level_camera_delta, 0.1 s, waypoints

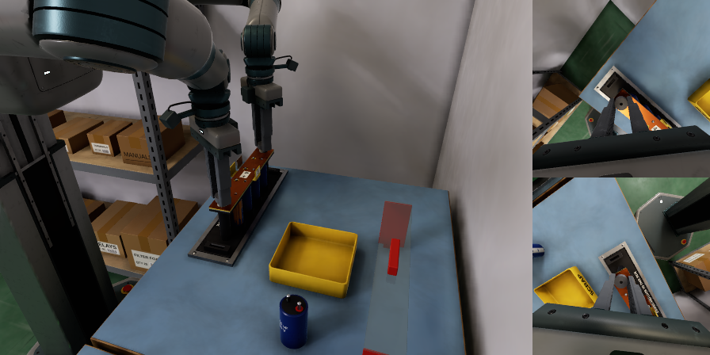R -109 434 655, 0 100 0, -53 0 85, 28. L -23 435 898, 0 100 0, 51 0 -86, 27. Base. Camera 557, -2 52 86, 100 3 0

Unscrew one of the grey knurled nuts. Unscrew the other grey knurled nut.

R502500500500440500472 L501500500500440500473 B500499500
